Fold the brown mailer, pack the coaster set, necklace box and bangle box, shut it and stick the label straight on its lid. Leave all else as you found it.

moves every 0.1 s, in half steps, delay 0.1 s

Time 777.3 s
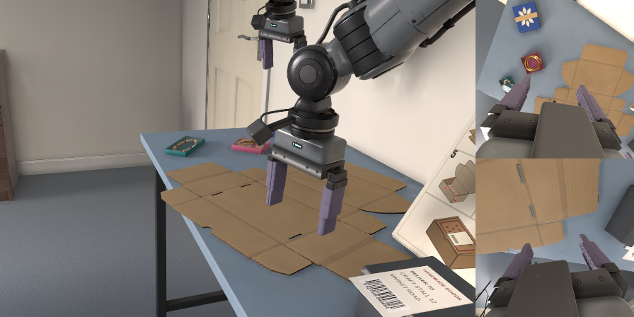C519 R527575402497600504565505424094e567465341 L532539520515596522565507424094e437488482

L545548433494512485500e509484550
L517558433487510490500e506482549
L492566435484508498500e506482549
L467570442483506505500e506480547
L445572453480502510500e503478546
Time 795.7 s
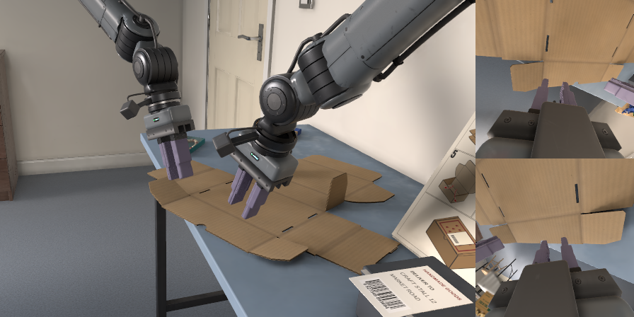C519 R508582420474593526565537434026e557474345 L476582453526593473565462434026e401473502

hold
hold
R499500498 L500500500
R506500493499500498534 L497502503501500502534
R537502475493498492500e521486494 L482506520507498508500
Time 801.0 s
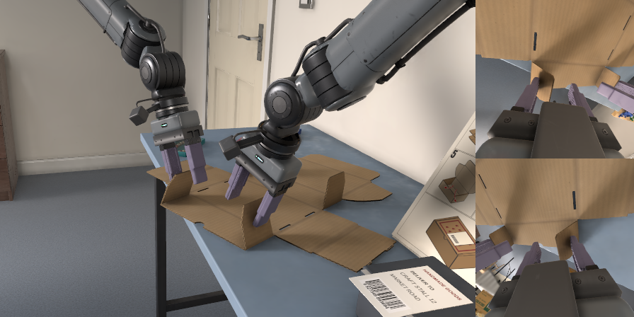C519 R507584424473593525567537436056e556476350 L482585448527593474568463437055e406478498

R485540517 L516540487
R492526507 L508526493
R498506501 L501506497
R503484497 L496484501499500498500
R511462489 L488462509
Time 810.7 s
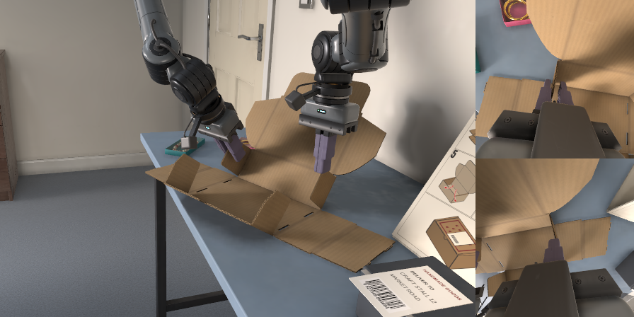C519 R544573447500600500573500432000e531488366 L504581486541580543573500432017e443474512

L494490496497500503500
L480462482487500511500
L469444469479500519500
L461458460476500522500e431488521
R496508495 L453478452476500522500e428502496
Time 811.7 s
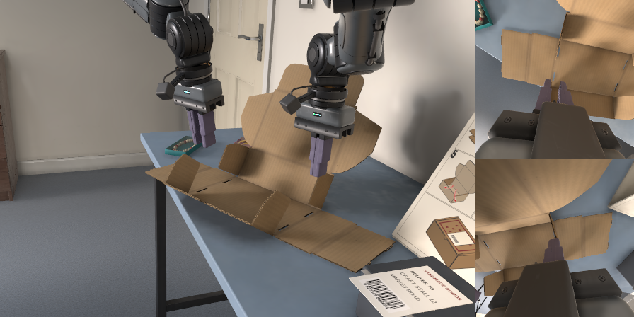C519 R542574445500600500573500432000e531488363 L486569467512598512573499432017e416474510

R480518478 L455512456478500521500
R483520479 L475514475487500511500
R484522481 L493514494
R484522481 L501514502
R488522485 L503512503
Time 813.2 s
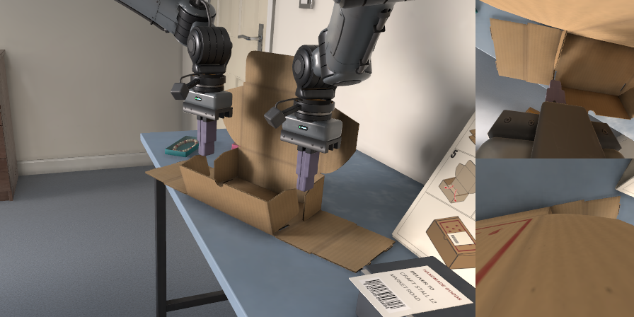C519 R535579438500600500573500432000e531487357 L488576471500600499573499432000e416481498

L514524518
L510522513
L505516507
L501510502
hold
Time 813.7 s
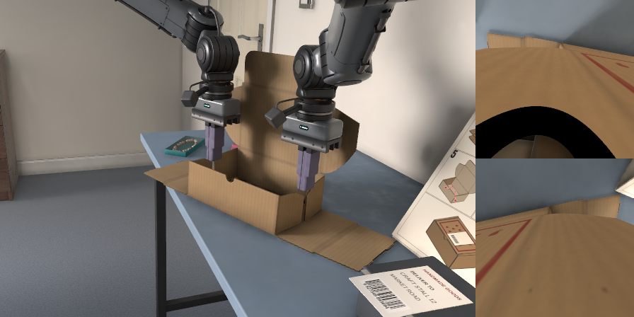C519 R536579438500600500573500432000e532487357 L492580474500600499573500432000e421482498

hold
R494494491
R489482487500498500528
R489484489
hold
hold
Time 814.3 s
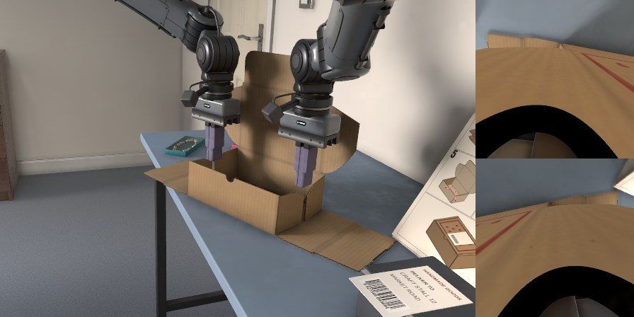C519 R534576436500600500574500432003e531486355 L492580474500600499573500432000e421482498

hold
hold
R500502500
R499516498
R499534498
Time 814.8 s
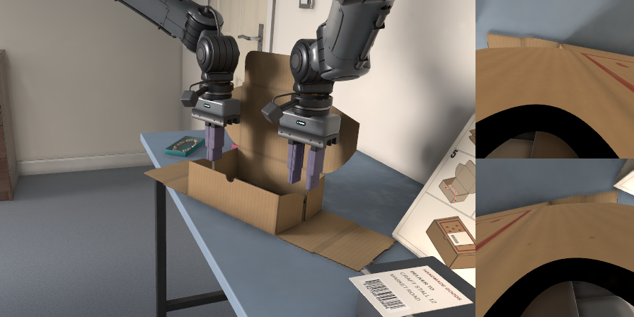C519 R534577436500600500574500432028e531486355 L492580474500600499573500432000e421481498

R499542496
R497538497
R497522499
hold
hold
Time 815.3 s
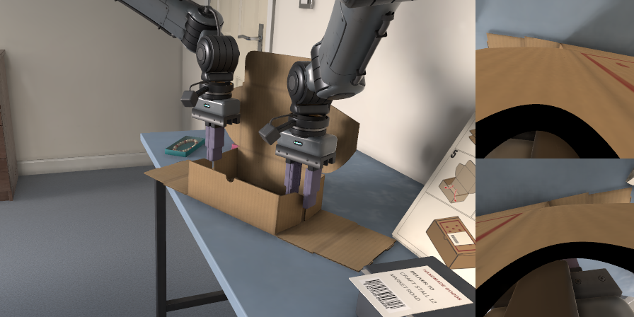C519 R533585436500600500574500432028e533486358 L492580474500600499573499432000e421481498

R501500497500500500472
hold
hold
hold
hold
hold
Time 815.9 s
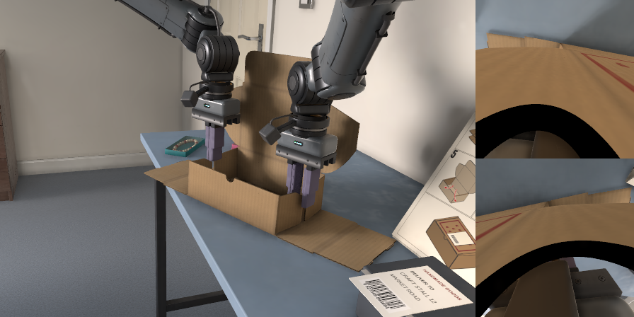C519 R534585436500600500574500432014e533486357 L492580474500600499573499432000e421481498

hold
hold
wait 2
R498502501 L485480512493500492500e470482527
R498504501 L468460528485500482500
L446472549481500479500
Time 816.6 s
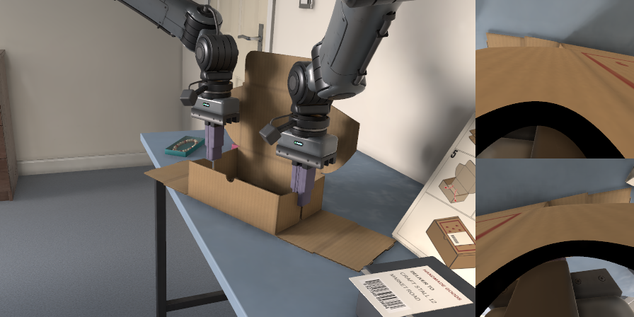C519 R534585436500600500574500432002e533486358 L491578475503600497573496432000e418480500

R498504501 L435498558481500479500
L431516559481498479500
L434524560481498479500
L435532560481500479500
R501504497501500502500 L437536559483500479500
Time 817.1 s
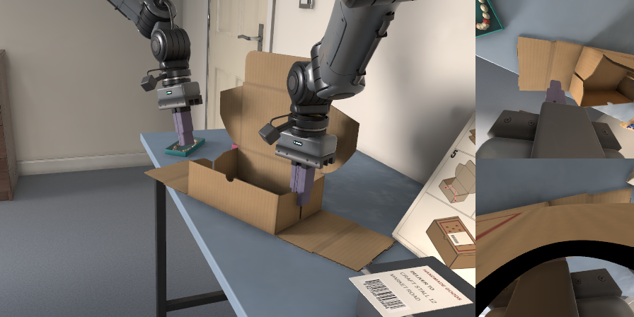C519 R533585436500600500574500432002e533486358 L474578490521596480570471435000e397467510

R503504497505500507500 L436538557483498479500
R505504496509500512500 L441536551482498481500
R504504494511500513500 L468532528489500487500
R504504494511500513500 L501526502
L522516479
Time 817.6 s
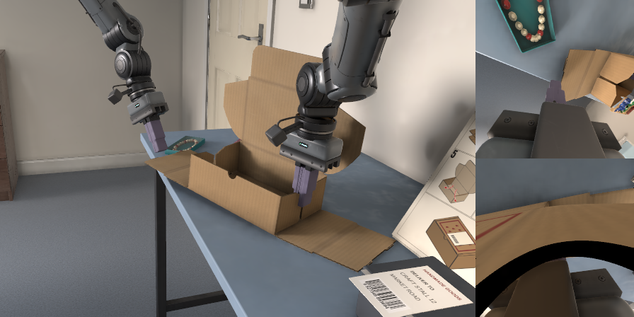C519 R534585435492599507573511433002e531486354 L459588504537586466564449442000e396465511

L528504474
R498504501494500496500 L522486479
R497504503490500491500 L514472486e488486509
R493504505489500487500 L511468489e487482511
R493504505489500489500 L511470489
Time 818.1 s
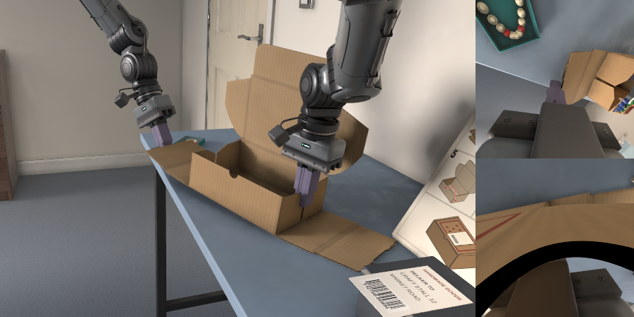C519 R534585435494600505574508433002e532486355 L464586499537587466564450442000e396465511

R496504501493500492500 L506480493
hold
hold
hold
hold
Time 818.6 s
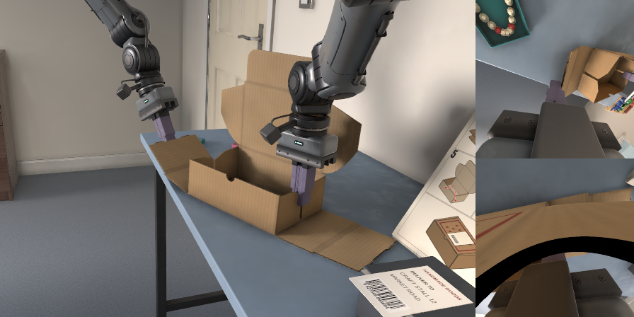C519 R534585436500600500574500433002e533486358 L466582497537587466564450442000e394463512

L515476488
L529452476
L535446469
L538450466
L542456460
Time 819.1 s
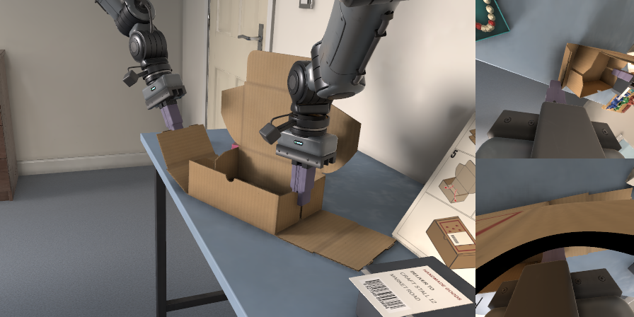C519 R533585436500600500574500433002e533486358 L472572492537587466564450442000e392461513

R499506498 L546462458501500502500
L547470456504500505500
L550476457507500508500
L549482455511500513500
L549490455513500516500
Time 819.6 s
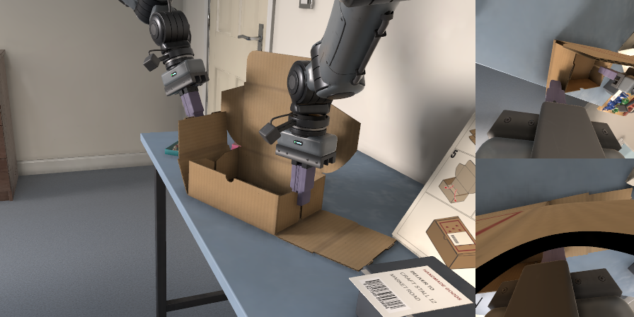C519 R533585436500600500574500433002e533486358 L484563481533590470566456440000e395464511

L549500455516500519500e566546483
L546508458520500522500
L540518465523500525500
L533528470523500525500
L525542477523500525500
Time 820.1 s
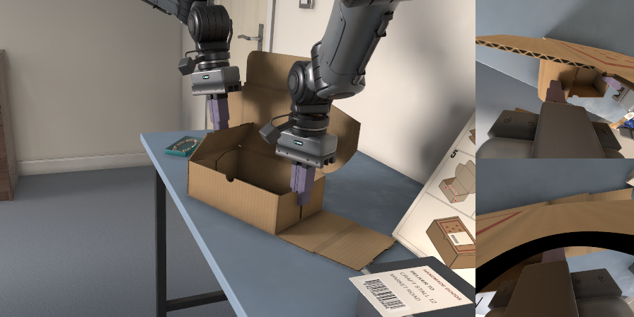C519 R533585436500600500574500433002e533486358 L496565470513598488573482434000e413477505

L517550483520500522540
L503536497512500515540
L487516510504500505540
L481508516500500500540
L481506516500500500540
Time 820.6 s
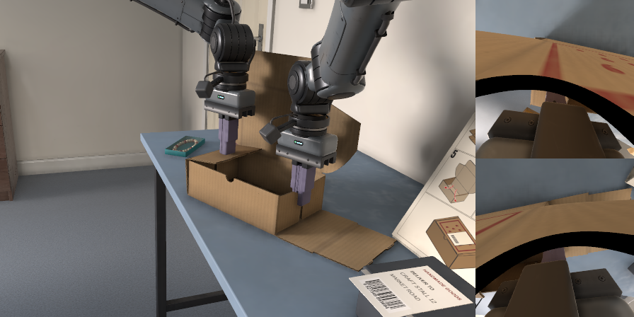C519 R534585436500600500574500432002e533486358 L498574468500600500574500433003e427483497

L484504513500500500540
L485506512502500499540
L495518509510500492531
L504528505519500482500
L504532505524500478500
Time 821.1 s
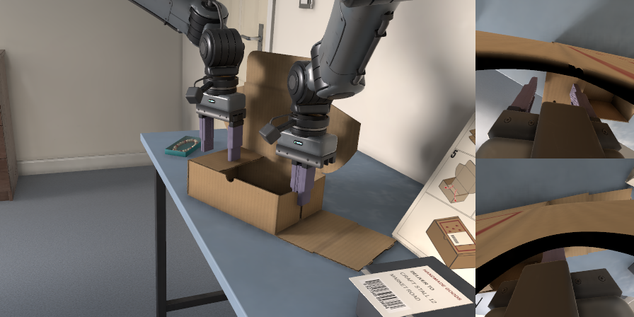C519 R533585436500600500574500433002e533486358 L495577472505600505574500433070e423481501

L498532512525500477500
L493532516525500477500
L491530521525500477500e543490522
L486528525526500479500e547496511
L486524525522500480480
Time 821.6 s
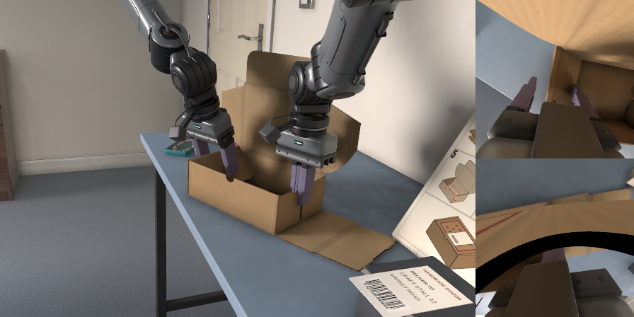C519 R533585436500600500574500433002e533486358 L494585475526593528574500433070e430477509

L496524512515500488500
L508522499
L509514494
hold
hold
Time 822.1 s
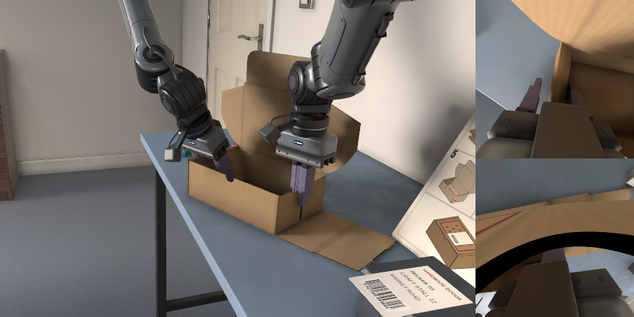C519 R534585436500600500574500432002e533487358 L495590476533588536574500433051e436479506

L498500501500500500460
L498500501500500500460
L497502503501500502463
L495502504503500501500
hold
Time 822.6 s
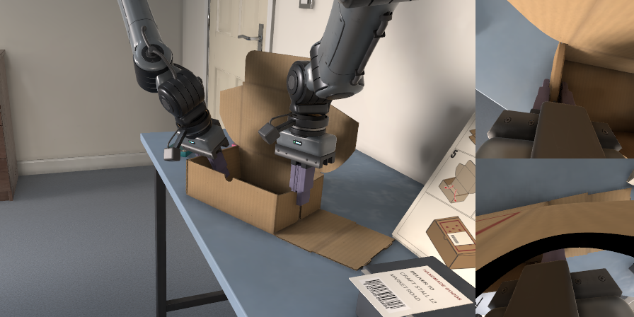C519 R533585436500600500574500432002e533487358 L494590477534588534574498433018e436478506

hold
L501504497
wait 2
L503508497501500502507
L503512497
L503514497
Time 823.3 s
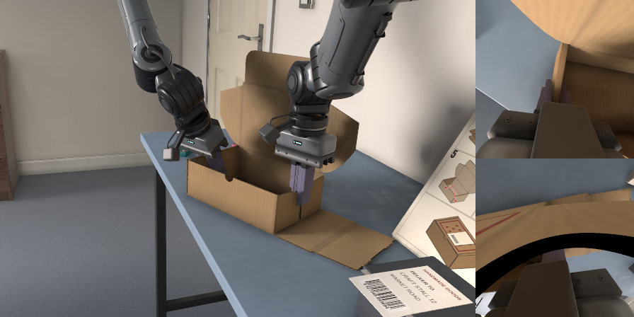C519 R533585436500600500574500432002e533487358 L494590477533587536574499433015e436478506

L503518497
L503522497
L503520497500500500507
L503520497
L503520497
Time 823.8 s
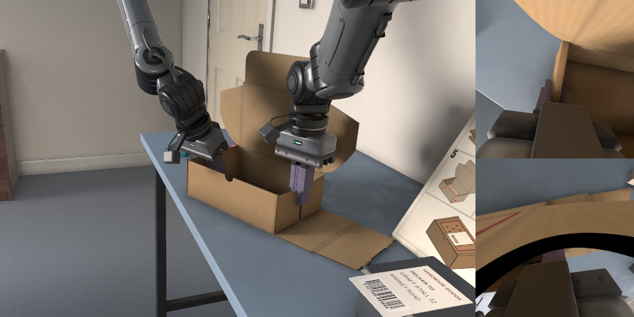C519 R533585436500600500574500432002e533486358 L494591477532588535574500433016e436479505

L503520497
hold
L504518499
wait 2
R502504495500500500520 L504514499505500496490
R502498495 L504510499
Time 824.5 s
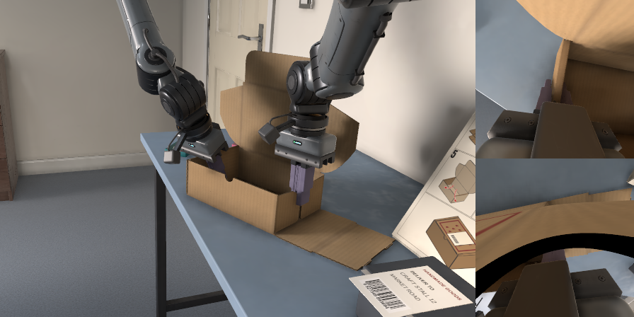C519 R533585436500600500574500433002e533487358 L494592477531589534574500433016e435479505

R500464496 L504508499
R504428494501500502500 L503504497
R521444472508500510500e470490456 L494506490506500498500
R540478448513500516478e471484449 L486506480503500497493
R551500428516500519500e479482452 L485506478503500497494
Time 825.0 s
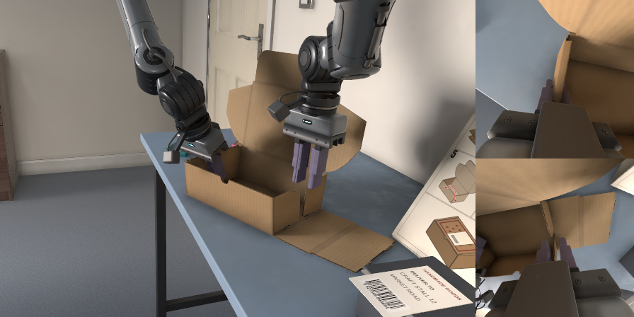C519 R536574432496600505574506433022e529485351 L493592476531588535574500433013e436479505

R551508428519500521500e497484458 L492506490503500497494
R556518435519500521500
R558528441517500521500
R557532443517500521500
R558534445519500521500
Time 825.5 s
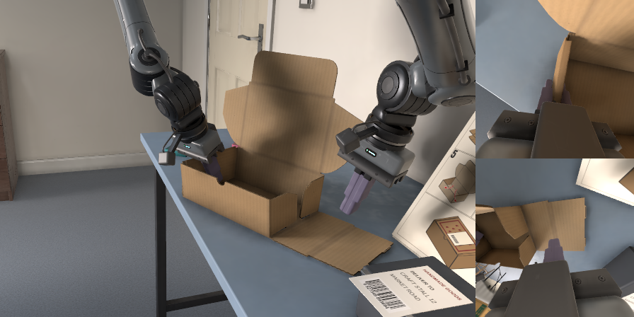C519 R551579414476595521570532436000e530481341 L492592474532588534574500433013e435480504

R558536445519500521500 L499506498499500492500
R554536451515500518500 L497506499492500486500
R530532473511500511500 L497506499491500482500e497494508
R499526498 L497506499492500484500
R478516515 L497506499496500489500
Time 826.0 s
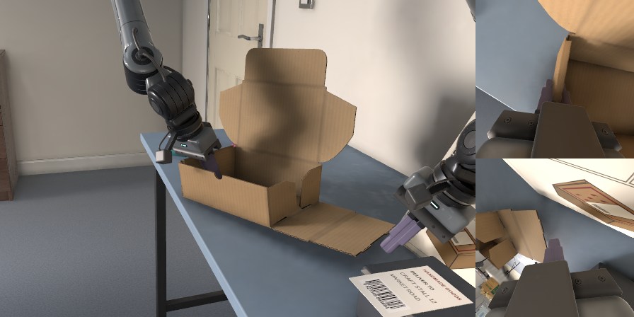C519 R563588404463586534564551442000e544480346 L492591474539588528574489433013e434478506

R472504522 L499506498
R476488520 L501508497508500503500
R485474510 L501508497514500508500
R488468509 L503506497514502509500
R488470509 L503506497514502509500
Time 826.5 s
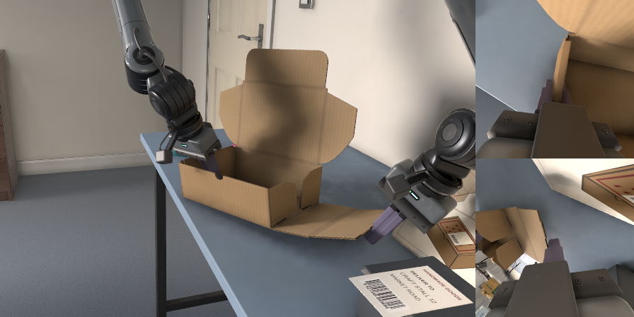C519 R558585408463587534564550442000e540481345 L492592474535588531574494433013e434478506

R494480507 L501506497510500505500
hold
hold
hold
R487476511
R473452524
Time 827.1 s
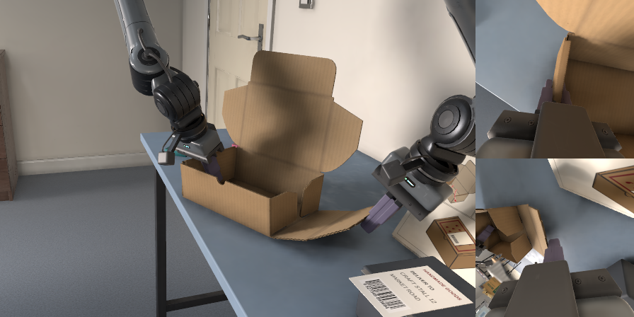C519 R557582409463587534564550442000e538480343 L492592474532588534574499433013e435479504

R462448530
R459452533
R455456539
R453462540497500499500
R451470541496500495500
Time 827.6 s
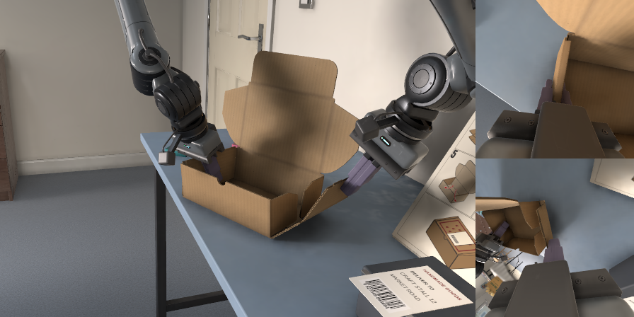C519 R548568418463587534564550442000e532480340 L492592474531589534574500433013e435479504

R450476543493500492500
R450484543489500489500e466514522
R450492543486500486500
R450500543482500481500
R454508542480500478500
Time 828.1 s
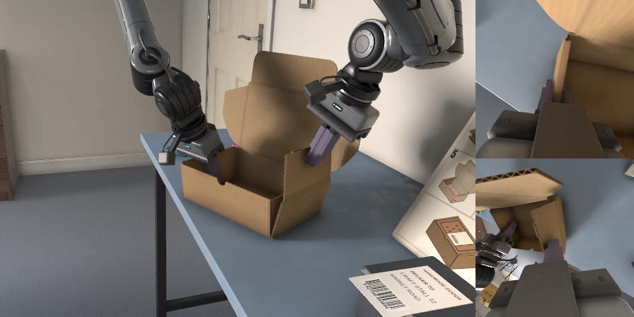C519 R534563430472592526568538438000e524483344 L492592474531589534574500433013e435479504

R461518537479500474500
R469528530477500475500
R474542521478500476500
R482550514480500478540
R499536498488498485540
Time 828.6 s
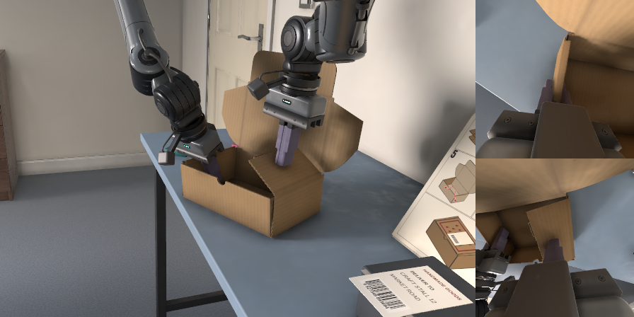C519 R524569440494600506573508432000e526486353 L492592474531589534574500433013e435479504

R512516487496498495540
R517508483500500500540
R513506484501500502540
R514504486500500500540
R513506489502500499500
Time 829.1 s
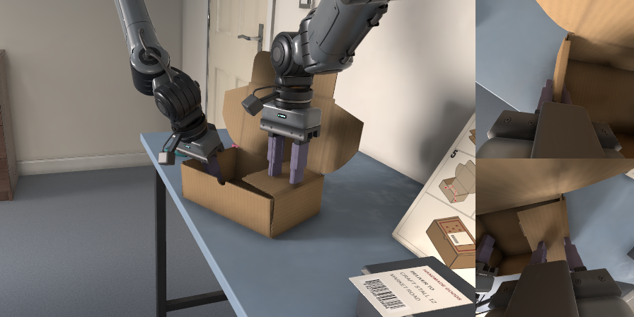C519 R527574437500600500574500433051e532486354 L492592474531589534574500433013e435479504

R507518497510500492500
R505528502519500482500
R510534503524500478500
R512534497524500478500e568482514
R517532493524500478500
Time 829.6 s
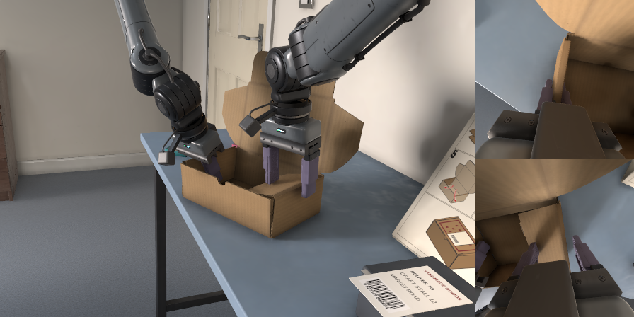C519 R528579437511599512574500433070e545482353 L492592474531589534574500433013e435479504

R522530491525500477500
R523528489525500477500
R523524489522500479480
R512522497514500486500
R497522508
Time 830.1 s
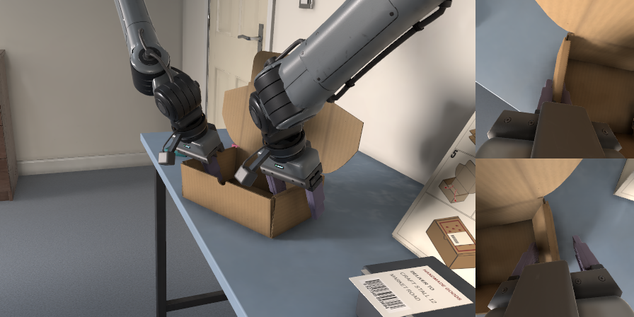C519 R534587435530589534574500433070e551481357 L492592474531589534574500433013e435479504

R493514505
R496506500
hold
R501500497498500501460
R501500497500500500460
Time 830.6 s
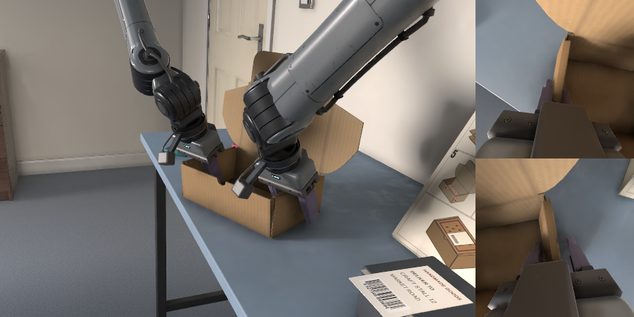C519 R533590436533587536574500433050e548483360 L492592474531589534574500433013e435479504

R501500497499500498463
hold
R498500501500500500500
R498500501
hold
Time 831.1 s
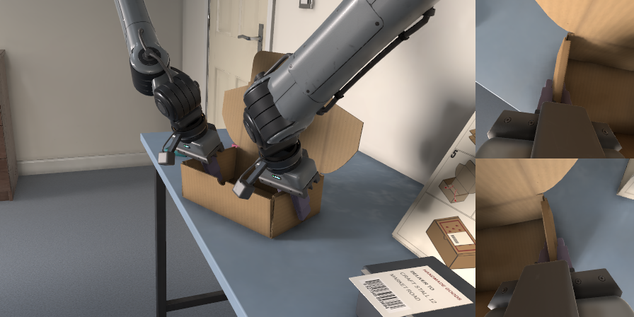C519 R534590436533587536574500433012e548483360 L492592474531589534574500433013e435479504

hold
R498504501500500500507
R498508501
R497512499
R497516499
R497518499e496504512
R497518499500500500507
